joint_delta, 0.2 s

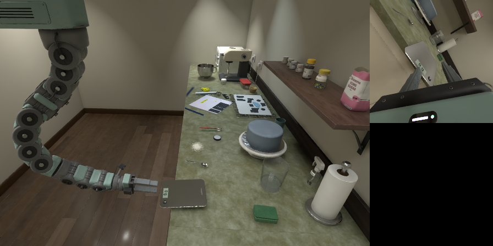R joints -14 -16 16 24 53 12 90, 410 -90 970, 98 7 -16, 18 -29 94, 60. Torso joints 587. Base. Camera 600 -779 1727, -6 86 -50, 100 7 0

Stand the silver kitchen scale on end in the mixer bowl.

R402514437463399546475500 B500500500
